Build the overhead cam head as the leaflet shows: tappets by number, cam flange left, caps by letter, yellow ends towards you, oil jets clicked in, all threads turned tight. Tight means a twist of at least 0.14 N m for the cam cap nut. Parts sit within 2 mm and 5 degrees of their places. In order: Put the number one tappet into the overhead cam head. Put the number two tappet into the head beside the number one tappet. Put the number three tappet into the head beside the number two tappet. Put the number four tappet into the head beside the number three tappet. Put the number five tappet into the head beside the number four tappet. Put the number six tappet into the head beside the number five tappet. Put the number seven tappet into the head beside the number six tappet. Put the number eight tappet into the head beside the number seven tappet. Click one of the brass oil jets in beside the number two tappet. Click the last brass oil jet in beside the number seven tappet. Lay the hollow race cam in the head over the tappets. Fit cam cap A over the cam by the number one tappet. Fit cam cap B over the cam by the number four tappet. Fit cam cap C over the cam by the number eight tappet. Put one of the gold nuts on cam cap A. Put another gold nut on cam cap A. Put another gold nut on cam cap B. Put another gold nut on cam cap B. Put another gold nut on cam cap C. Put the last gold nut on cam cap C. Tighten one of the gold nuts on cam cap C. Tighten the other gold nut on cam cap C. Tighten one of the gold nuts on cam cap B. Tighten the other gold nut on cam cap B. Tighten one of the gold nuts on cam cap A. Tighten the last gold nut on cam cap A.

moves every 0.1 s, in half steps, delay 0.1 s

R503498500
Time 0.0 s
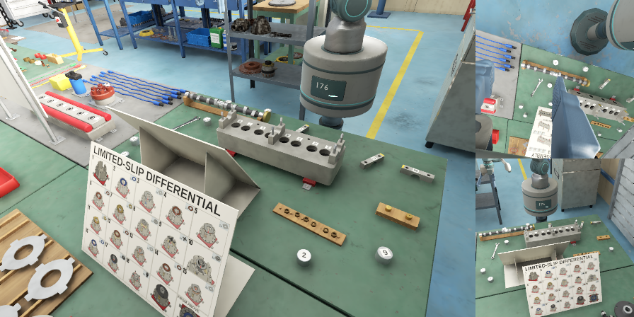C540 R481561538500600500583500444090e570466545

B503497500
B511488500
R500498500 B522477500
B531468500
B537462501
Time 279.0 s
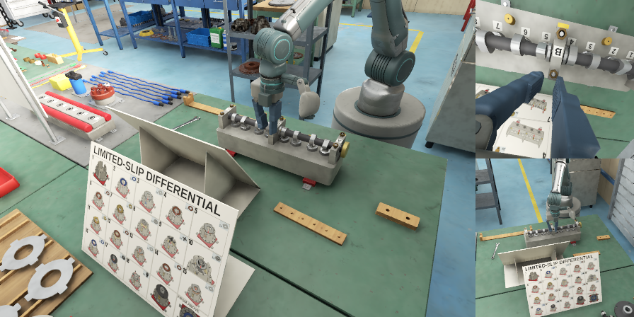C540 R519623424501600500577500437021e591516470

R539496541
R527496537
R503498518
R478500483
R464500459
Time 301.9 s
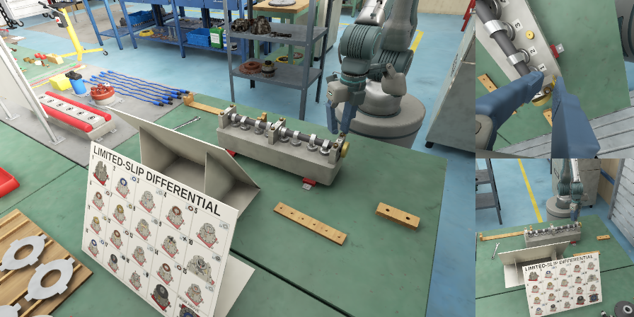C540 R571622419500600499597500523021e621506481

R512498440
R514498451
R511498485
R502498533
R490496561
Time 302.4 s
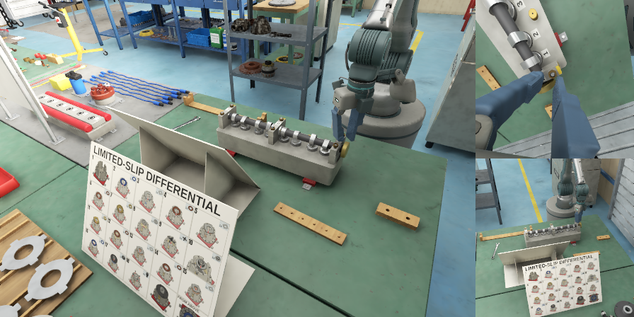C540 R573623412500600500597500523021e619507476

R485496545
R487498509
R500500466
R512498440
R514498451
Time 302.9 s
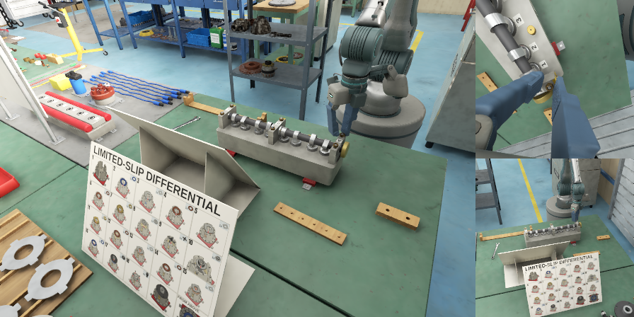C540 R571622415501600500597500523021e619506479

R511498487
R502498533
R490496561
R485496545
R489498508
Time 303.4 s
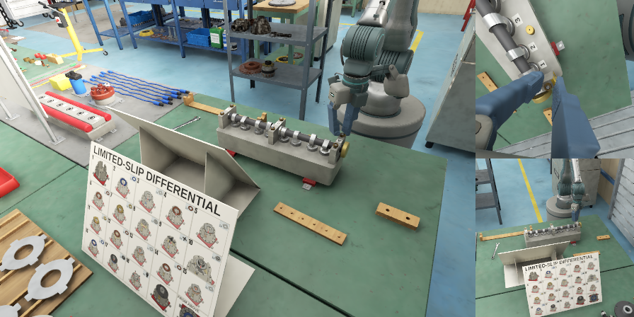C540 R571622419500600499597500523021e620506480

R500500466
R512500440
R514498451
R511498485
R502498533
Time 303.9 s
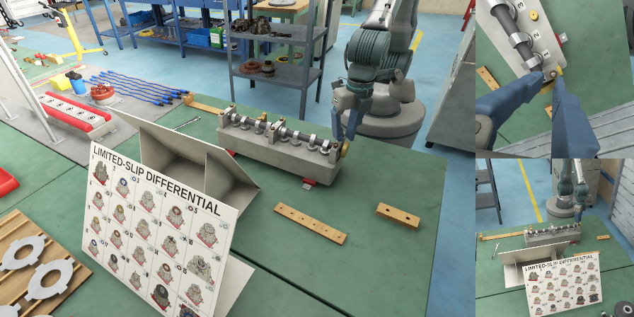C540 R573623411501600501597499523021e618507476

R490496561
R485496545
R487498509
R500500466
R513498442
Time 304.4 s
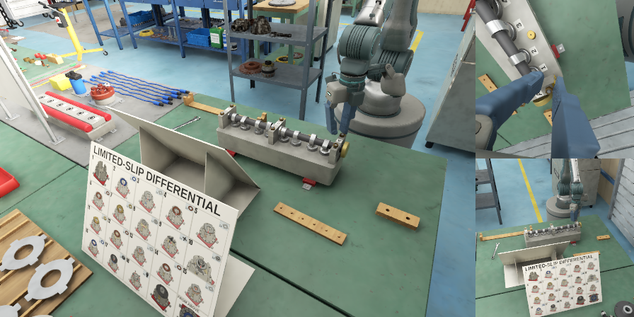C540 R571622418501600500597499523021e620506481

R514498451
R511498487
R502498533
R490496561
R485496545
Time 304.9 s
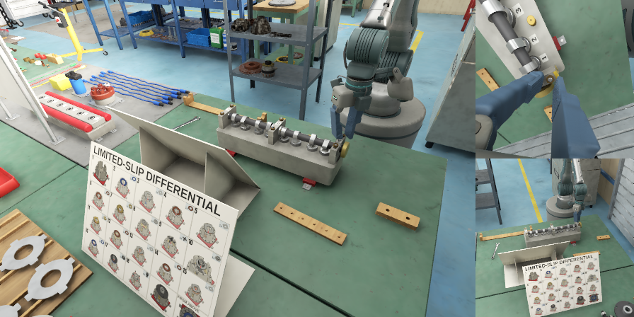C540 R572623415500600499597500523021e620506478

R490498510
R500500466
R512498440
R512498452
R511498487
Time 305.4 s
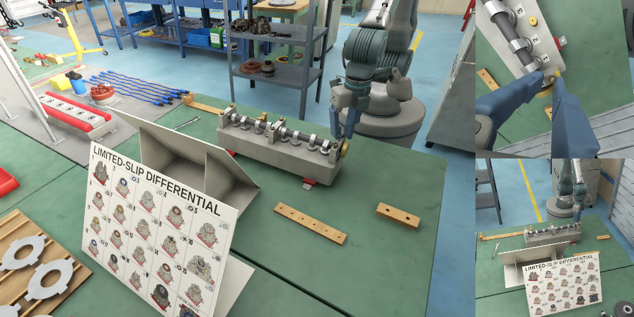C540 R572622412501600500597499523021e619507477

R504498529
R492496555
R487496541
R489498508
R500498468
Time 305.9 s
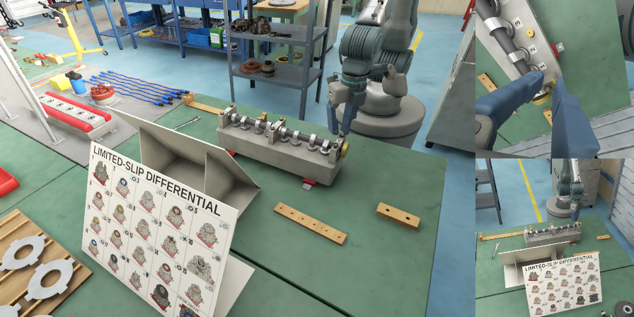C540 R571622419500600499597500523021e620506481

R511498446
R512498455
R510498486
R502498530
R492498557
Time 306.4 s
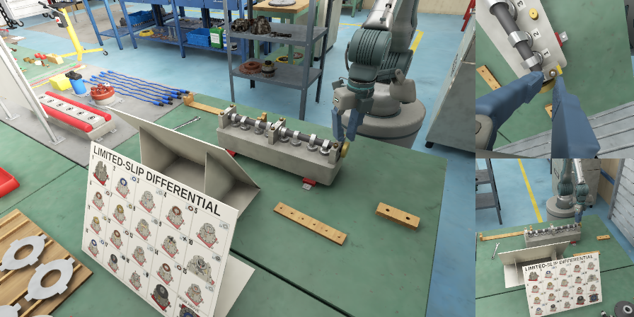C540 R573622411500600500597500523021e619507476

R487498544
R489498508
R498498467
R509498444
R513498456
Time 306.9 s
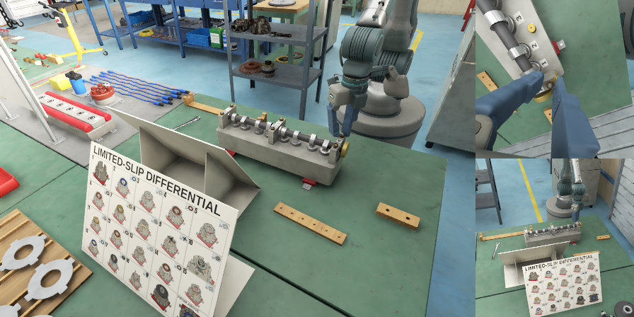C540 R572622415501600499597500523021e619506479

R513498484
R510496500
hold
hold
hold
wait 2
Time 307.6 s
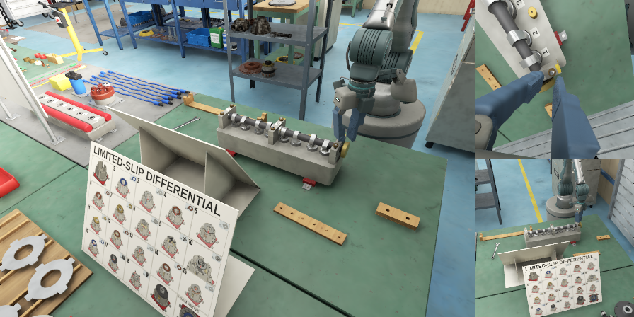C540 R574622411500600499597500523021e619507476

hold
R500498503
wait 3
R495500513
R489500525500506500500
R482500520500542500500
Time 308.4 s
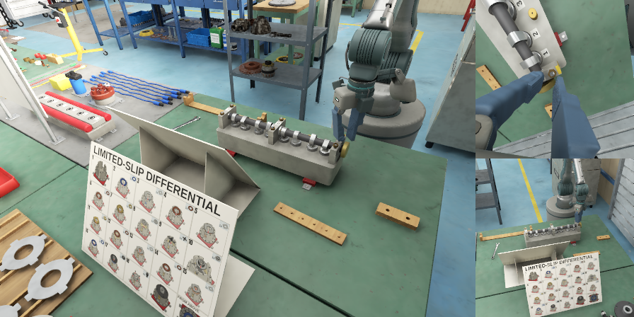C540 R573623412500600500597500523021e619507477

R480498507500582500500
R475498503500600500500
R472498505500602503500
R473498510500602503500
R474498511501602504500
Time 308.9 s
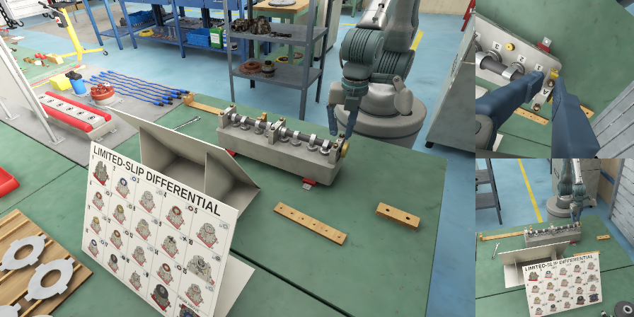C540 R572623414502600500589498455021e618507477

R476498515501602504500
R477498519502600506500
R482498523503602505500
R485498528505596504500
R490498531505560504500
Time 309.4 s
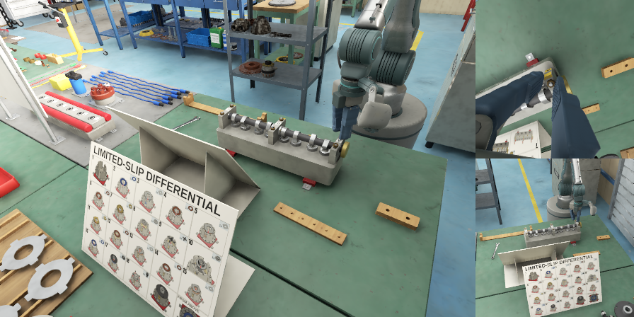C540 R570623413502600497506497400021e618506478

hold
R500498532508502504500
hold
hold
R498500514
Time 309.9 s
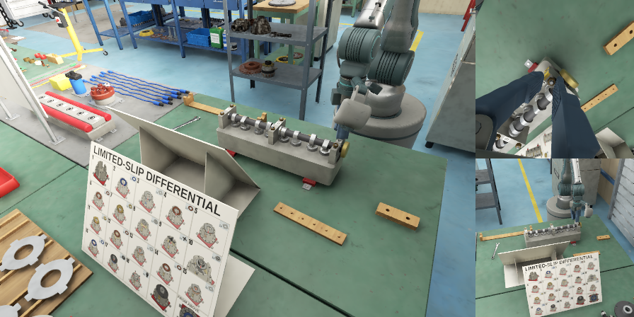C540 R569623413500600495487495401021e619506479

R496496501
R496484498507496500500
R498472497504486499500
R499474491503458500500
R497488485503432500500
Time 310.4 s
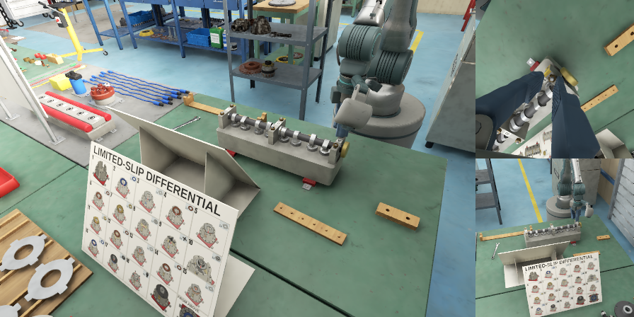C540 R568619413500600499496499400021e618507478

R494496482501418502500
R494498485500412500500
R495498486500412500500
R495498486500412500500
R494500487498416501500
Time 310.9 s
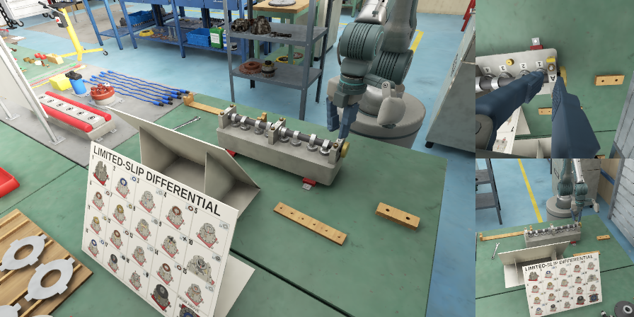C540 R567618408500600500562500422021e616507474

R494504487498424501500
R495514493500448500500
R499524498500474500500
R495518503
R490504500
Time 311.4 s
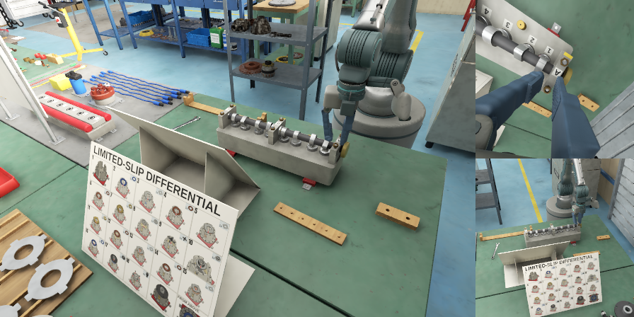C540 R565622405500600500595500468021e614509471

R482496471
R478496445
R485498452
R500498486
R518496532
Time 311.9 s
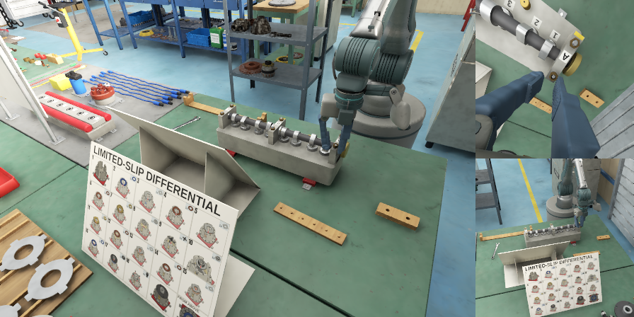C540 R562623397500600500595500468021e610511465

R525496559
R512496548
R493498515
R482500471
R477500443
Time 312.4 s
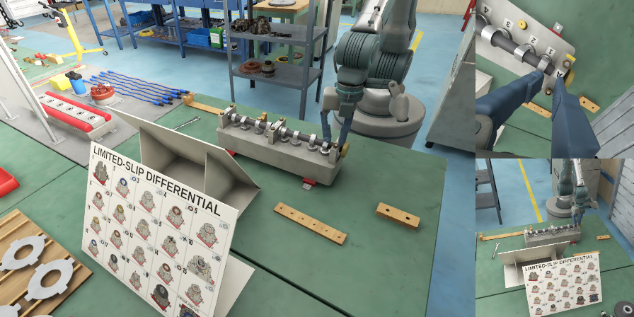C540 R564622406500600499595499468021e613509471

R484500453
R501498484
R519496530
R525496559
R509496547
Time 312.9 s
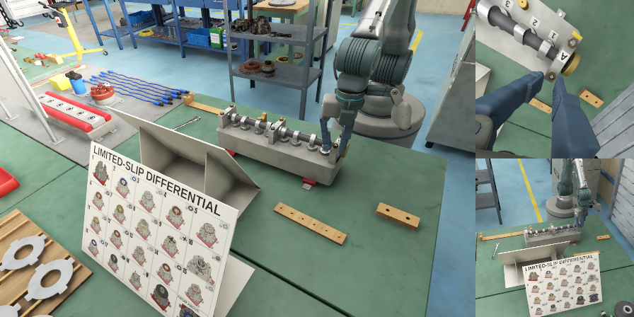C540 R563623400500600500595500468021e612510467

R493498515
R482500471
R477500443
R484500450
R501498484
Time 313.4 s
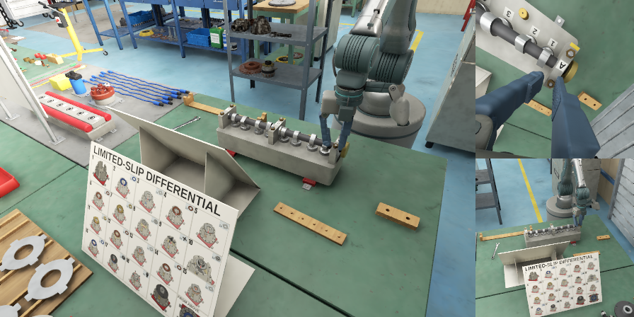C540 R563623400501600500595499468021e611511466

R518496532
R523496560
R511496546
R492498513
R482500471
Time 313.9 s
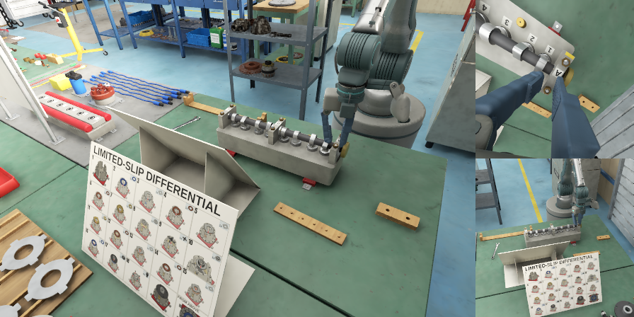C540 R565622406500600499595500468021e614509471

R478498445
R484498453
R500498483
R518498529
R525496559
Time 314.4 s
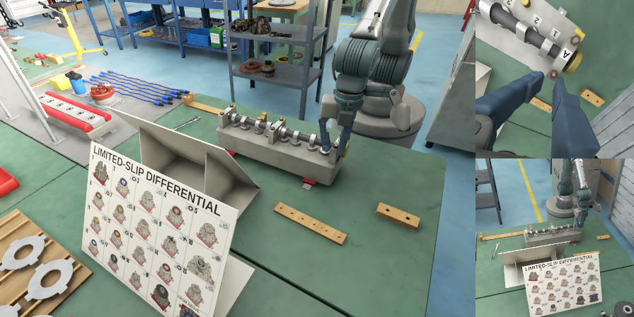C540 R562623397501600500595499468021e610511465

R510496549
R493498515
R481500470
R478500442
R484500450
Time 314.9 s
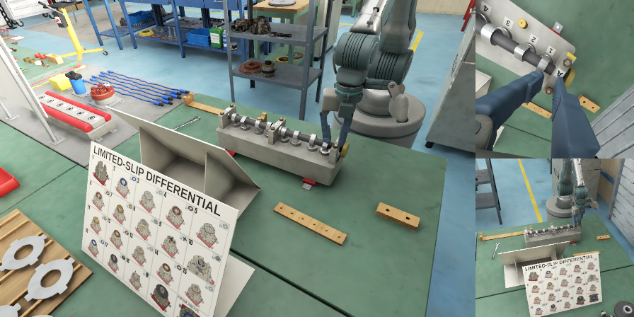C540 R563622402501600499595499468021e611511466

R501498484
R518496532
R523496560
R511496546
R493498515
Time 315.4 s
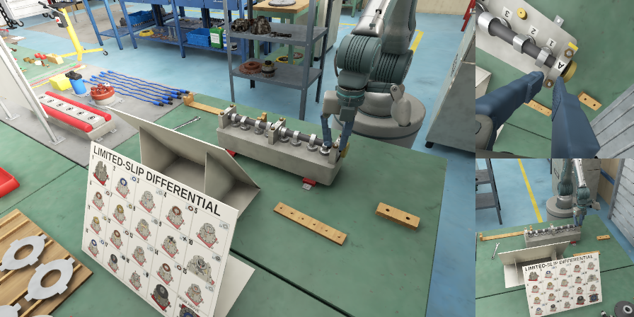C540 R565623404500600499595500468021e613509470

R482500471
R477500443
R484500450
R500498483
R518496532
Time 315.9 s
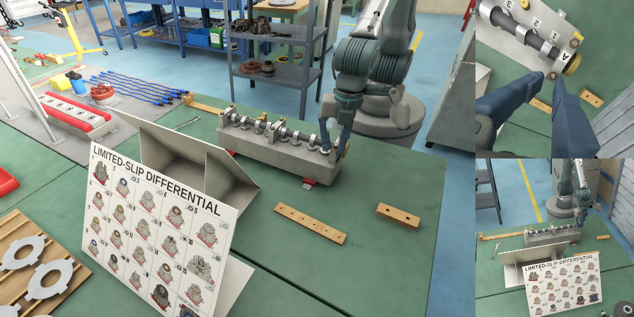C540 R562623397501600500595499468021e610511465

R523496560
R512496548
R495498513
R481500470
R478500445
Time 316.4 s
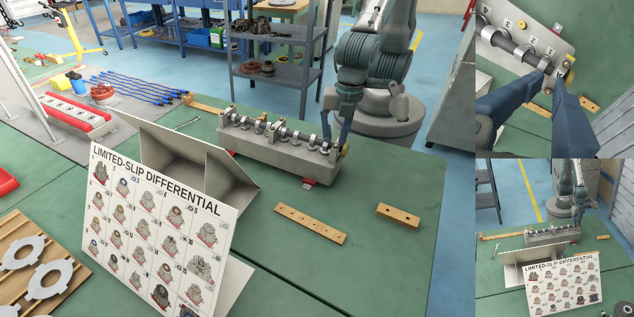C540 R564622406500600499595499468021e613509471

R484498453
R500498483
R517498527
R523496553
R509496543
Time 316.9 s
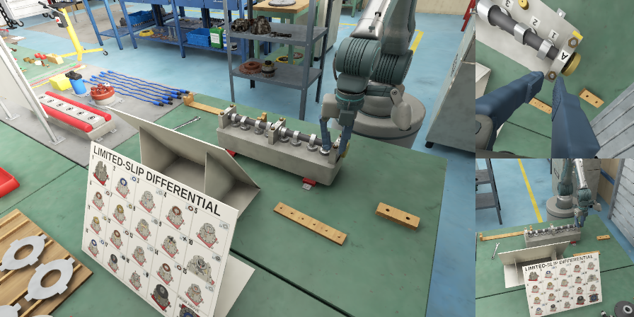C540 R563623400500600500595500468021e611511467

R492498513
R481500474
R477500447
R489500457
R502498482
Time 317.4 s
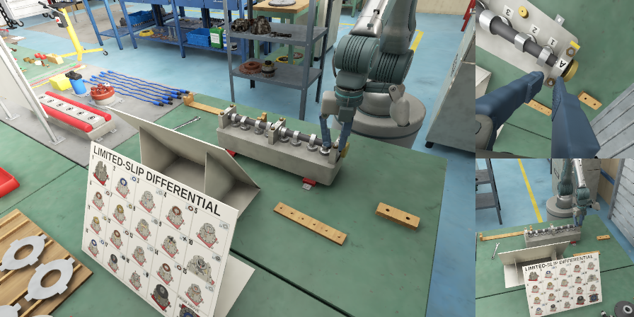C540 R562623398501600500595499468021e610512465

hold
hold
hold
hold
R505500514
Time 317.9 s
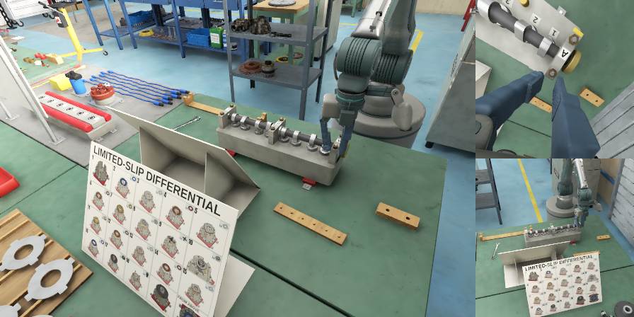C540 R562622397500600499595500468021e610511465

R505500528500506500500
R497498527500542500500
R487498516500580500500
R482498516502598499500
R481498521500602500500
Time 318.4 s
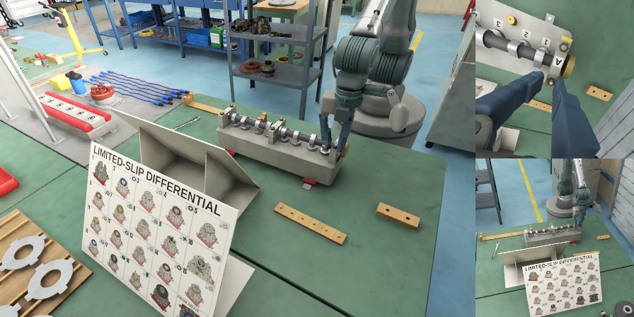C540 R563623401501600499581499441021e611510467

R485498523501602502500
R489498525503602500500
R491498526504602502500
R495498528506602501500
R501498529507602500500
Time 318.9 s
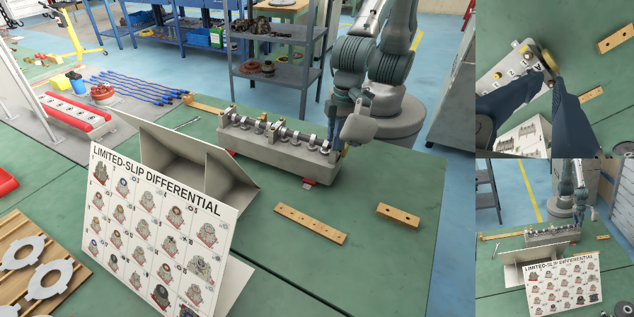C540 R562623401501600497488497401021e611510469

R506498530507602500500
R511498529507602500500
R514498527508602497500
R519500526508602494500
R523500523508594494500
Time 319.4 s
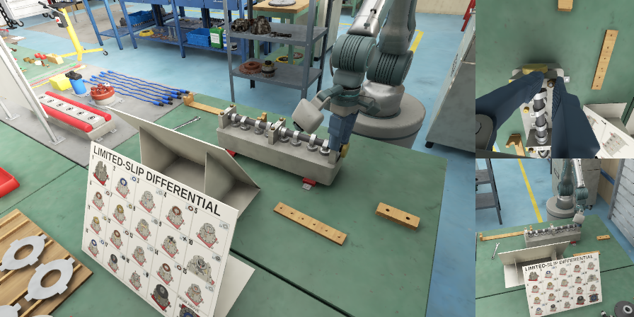C540 R560623401498600496417496445021e612509470

R527502520508558494500
R527502517508522494500
hold
hold
R511504512
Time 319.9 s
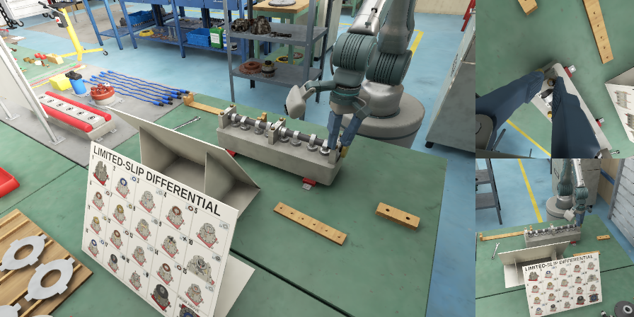C540 R560622402497600497401496488021e613509470

R500500510
R497482507
R500460503
R505432507
R512420516500500497508
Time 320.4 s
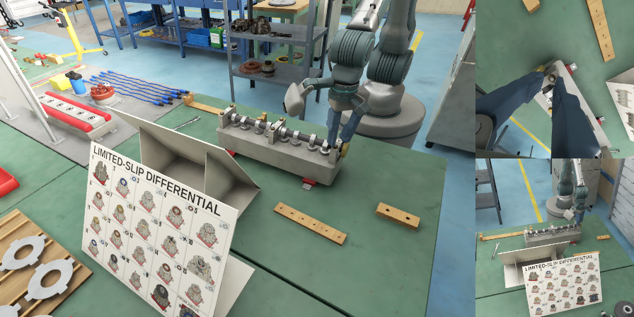C540 R560618403499600499401499487021e612509470

R523422535
R535434553500500500518
R548452571500502500500
R554466582502502499509
R556474585502502499500
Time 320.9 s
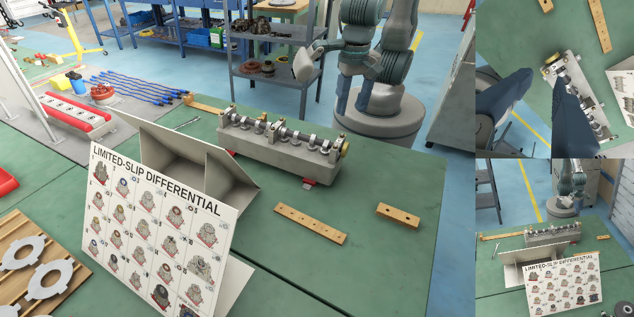C540 R567600414500600499401500488039e624505485

R557476584502502499508
R557478584
R554480579503502500504
R542484563
R529488544
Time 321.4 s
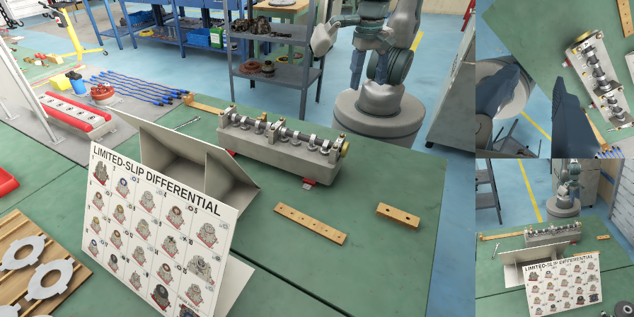C540 R583594438499600499401499490060e644505509

R513494522
R506498508
hold
hold
hold
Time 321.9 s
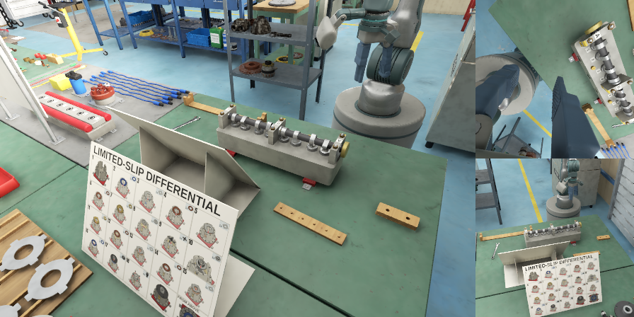C540 R586593442500600500401500490060e646506511

hold
hold
hold
hold
hold
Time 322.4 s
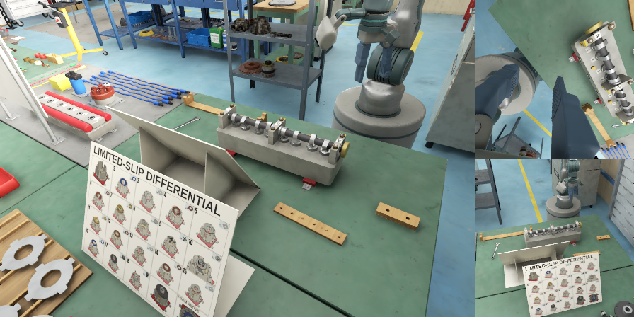C540 R586593442500600500401500490060e646506511

hold
hold
hold
hold
hold
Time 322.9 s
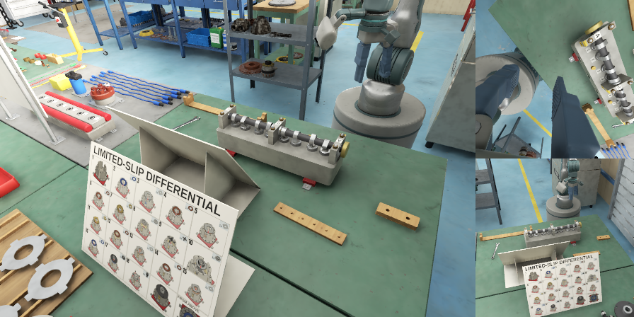C540 R586593442500600500401500490060e646506511

done
